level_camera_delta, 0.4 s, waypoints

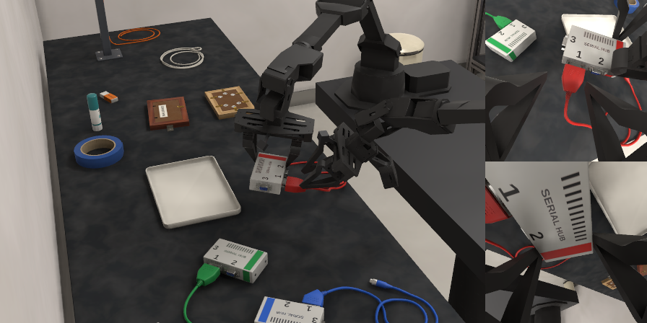R 31 674 1118, -5 96 26, -98 -10 18, 59. L 95 665 1032, -72 68 10, 14 1 99, 50. Camera 773, -2 52 86, 100 4 0

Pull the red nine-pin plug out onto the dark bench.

R500500500500500500495 L483523513502502510500
